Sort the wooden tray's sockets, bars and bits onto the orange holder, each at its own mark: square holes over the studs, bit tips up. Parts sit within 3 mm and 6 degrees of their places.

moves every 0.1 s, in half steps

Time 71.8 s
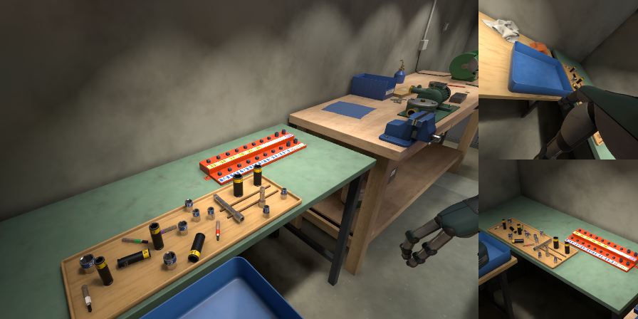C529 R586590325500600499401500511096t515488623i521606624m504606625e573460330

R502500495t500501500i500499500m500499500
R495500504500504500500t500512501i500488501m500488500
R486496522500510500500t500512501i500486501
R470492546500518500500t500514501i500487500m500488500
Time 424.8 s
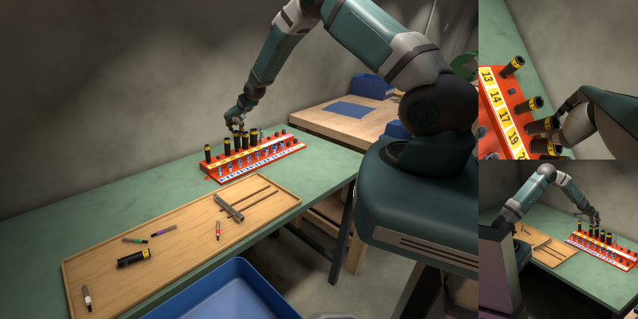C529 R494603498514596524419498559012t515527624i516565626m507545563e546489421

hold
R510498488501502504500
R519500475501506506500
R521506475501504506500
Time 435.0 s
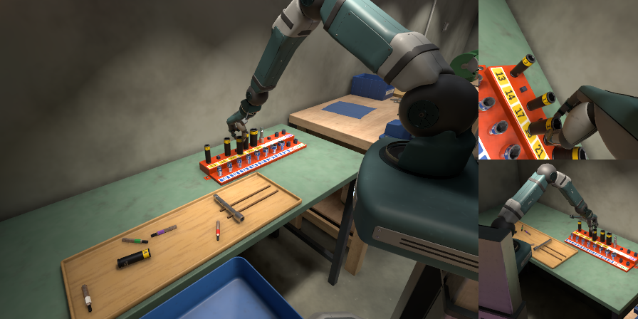C529 R496608494514598516423500564013t515527624i515565625m507545564e546489422

R505504503485528514500
R505504503485528514500
R502504502487528515500
R504504501487528515500
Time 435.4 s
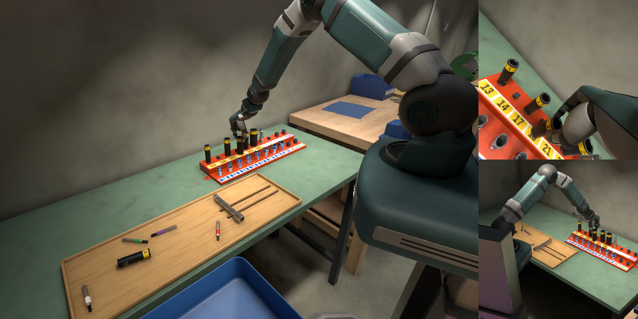C529 R496608494505600504438500578013t514527624i515565625m507545565e547489422

R504504501489528517500
R504504501489526517500
R502504502494518510500
R502506500
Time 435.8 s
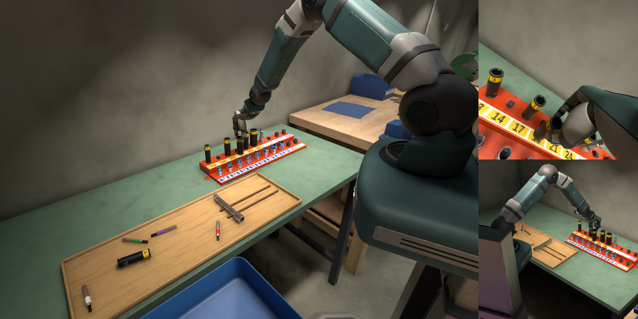C529 R497608494495600497453500588013t515527624i515564625m507545565e548489423

hold
hold
R502490500t502509498i501492498
R502476498t502511498i501489498m500500499
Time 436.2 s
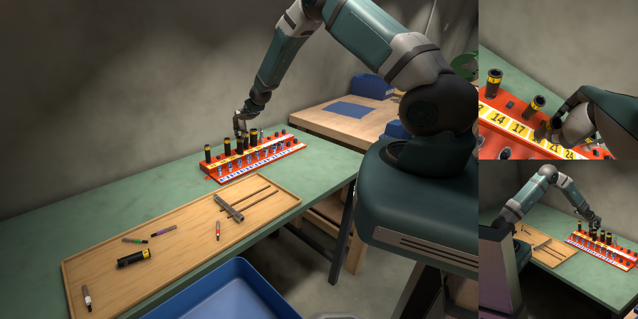C529 R497608494495600497453500588013t515527624i515564625m507545565e548489423

R502466498500500500500t502512497i502489497
R500466500i502488497
R495480507502496498500m500500499
R489494513501494496500
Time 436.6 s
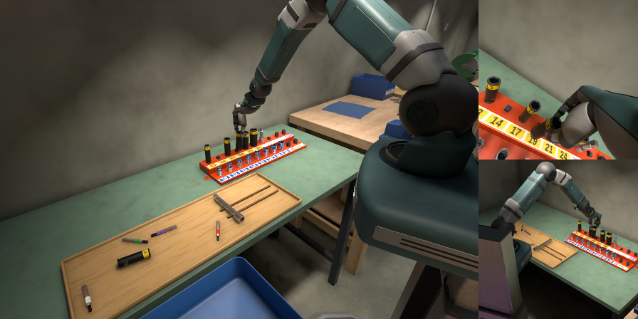C529 R497602494495600498452500588012t516527624i515564626m507545564e549486421

R485502516503492495500
R485502518503492495500
R489502515503494495500
R490502512502494498500
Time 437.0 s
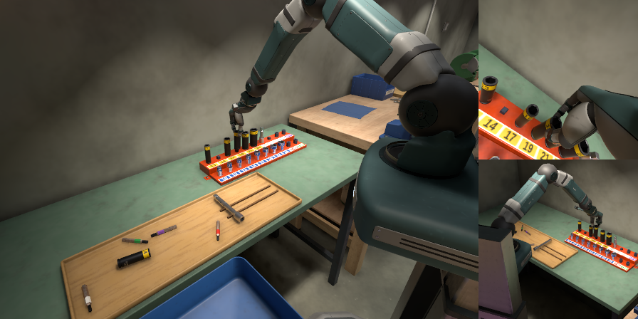C529 R494603498499600499447500585012t516527624i515564626m507545563e548489422

hold
hold
hold
hold
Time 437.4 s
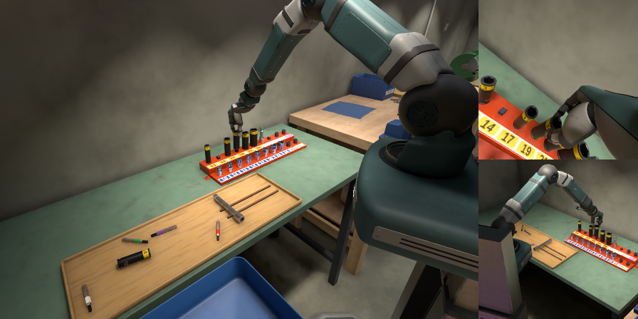C529 R493603498499600499446500584012t516527624i515564626m507545563e547490423

R500498500
hold
hold
R500500498504496499500t500510498i502489497
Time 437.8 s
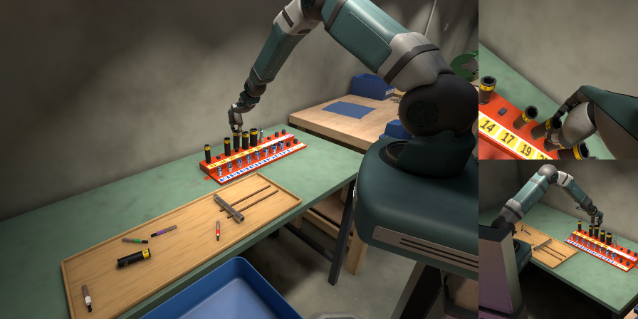C529 R493603498499600500446500584012t516527624i515564626m507545563e547490423

R498500498507490496500t500509498
R497502497509488496500i501490497
R497502497509490496500t500509498
R500502498t500508498i501491498
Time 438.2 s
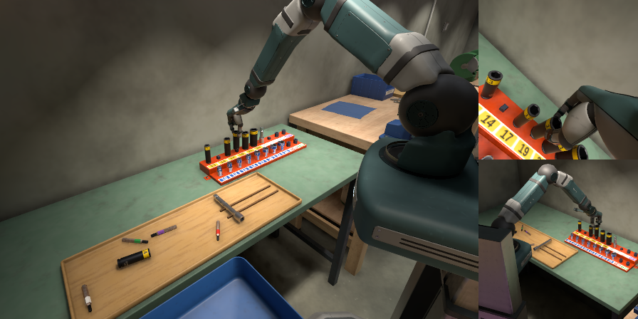C529 R493603498502600506440496580013t516527624i515564626m507545563e547489422

R500504500502498500500
R500508500
R500508498
R500504498497500497500
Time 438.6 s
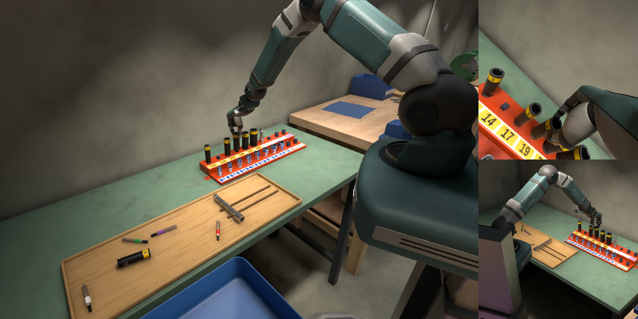C529 R493605498502600506439497580013t516526624i515564626m507545563e547490423

R500502500495500495500
R500500500495500497500
Ri501492498
hold
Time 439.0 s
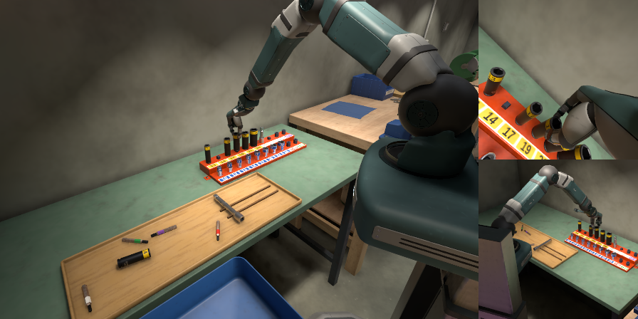C529 R493606498504600503439500579013t516526624i515564626m507545563e546491423

hold
hold
R500504500t500510498i501490497
R500510502
R500512502
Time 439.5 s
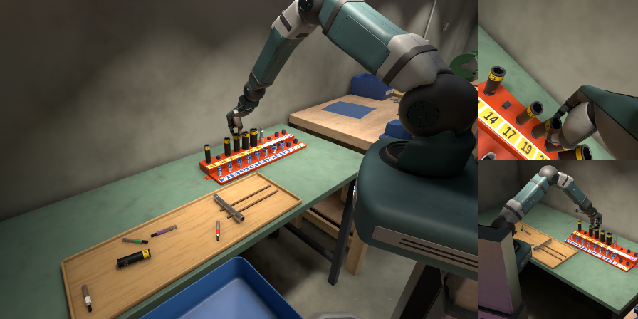C529 R493607498504600503439500579013t516526624i515564626m507545563e546492424

R500510500
R500504500
hold
hold
R500502500t500505499i501495499
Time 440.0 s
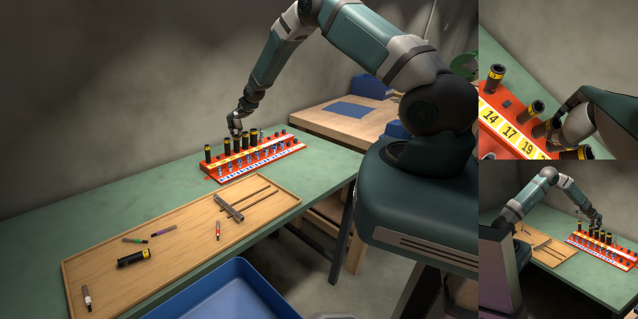C529 R493608498504600503439500580013t516527624i515564626m507545563e546493424

Rt500499500i500499500
Rt500498500i500502500
Rt500496500i500504500
Rt500492500i500510500m500500502
Rt500495500m500499506
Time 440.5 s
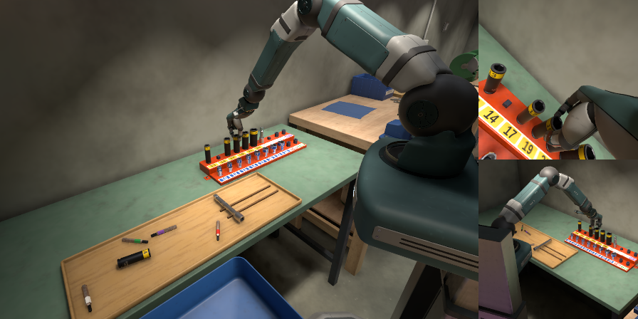C529 R493608498504600503439500580020t515522625i515570626m507545563e546493424

Ri500505500m499498507
Ri500500499m499499507
Rm499500505
Rm500501504
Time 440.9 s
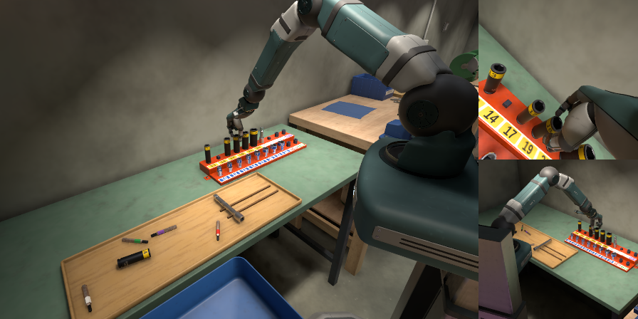C529 R493608498504600503439500580024t515519625i515574625m506543572e546493424

Rt500501500
hold
R500490500
R500470500
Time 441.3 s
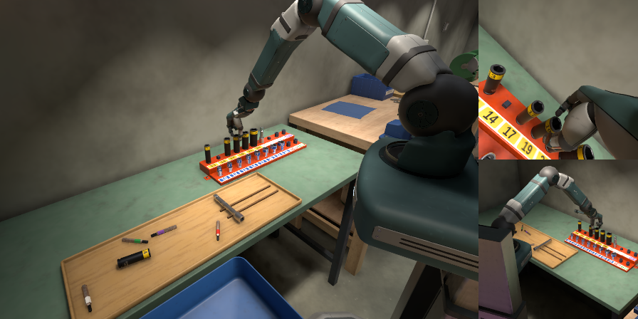C529 R493607498504600503439500580024t515520625i515574625m506544574e546492424

R495456489
R490454472499500504500
R482466455497502507500
R477480442498504509500
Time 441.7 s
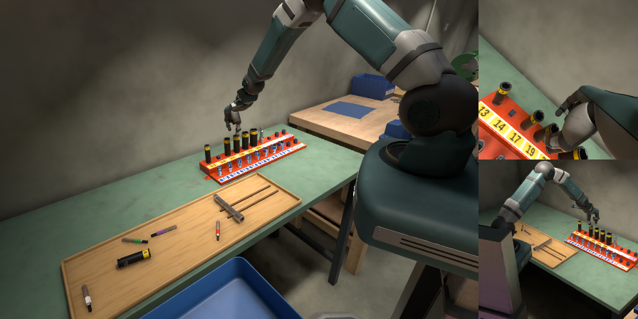C529 R490598492500600502440498580024t515520625i515574625m506544574e547485419

R473494436498502511500
R473500434496502511500
R473504432496502511500
R471506433496502511500
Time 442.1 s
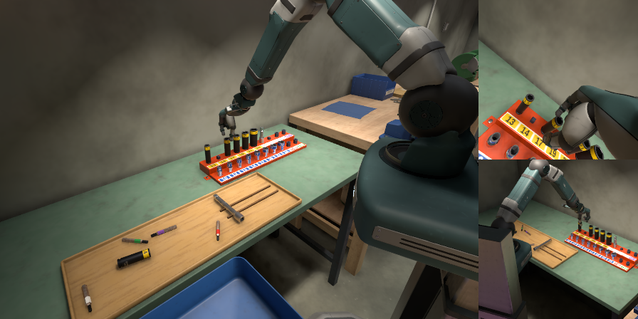C529 R484598478492600501442495581024t515520625i515574625m506544574e545481413

R467510427494502512500
R465512416495502513500
R461514406493500516500
R459516400493500516500
